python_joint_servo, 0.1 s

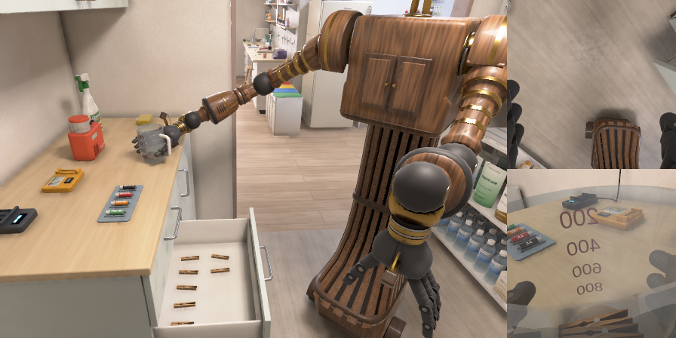R joints -7 59 60 -16 28 163, 571 -707 423, 97 3 -25, 2 -100 -2, 106, tips 0 -63 145, 23 61 146, 0 60 146, -23 60 147. L joints 50 0 60 -1 -110 91, 698 236 451, 0 1 -100, 1 -100 -1, 126, tips 0 76 145, 23 -74 147, 0 -74 147, -23 -74 147. Torso joints 781. Camera 1178 305 922, -69 -56 -46, -64 77 2
right.servo_j([-0.116, 1.023, 1.042, -0.272, 0.496, 2.843])
right.gripper.move(0.106)
right.move_thumb(0.000, -0.063, 0.145)
right.move_index(0.023, 0.061, 0.146)
right.move_middle(0.000, 0.060, 0.146)
right.move_ring(-0.023, 0.060, 0.147)
left.servo_j([0.873, -0.004, 1.039, -0.010, -1.911, 1.580])
left.gripper.move(0.126)
left.move_thumb(0.000, 0.076, 0.145)
left.move_index(0.023, -0.074, 0.147)
left.move_middle(0.000, -0.074, 0.147)
left.move_ring(-0.023, -0.074, 0.147)
torso.move(0.781)

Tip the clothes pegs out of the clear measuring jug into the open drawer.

right.servo_j([-0.135, 1.029, 1.066, -0.246, 0.479, 2.827])
right.move_thumb(0.000, -0.064, 0.144)
right.move_middle(0.000, 0.061, 0.146)
right.move_ring(-0.023, 0.061, 0.147)
left.move_thumb(0.000, 0.075, 0.145)
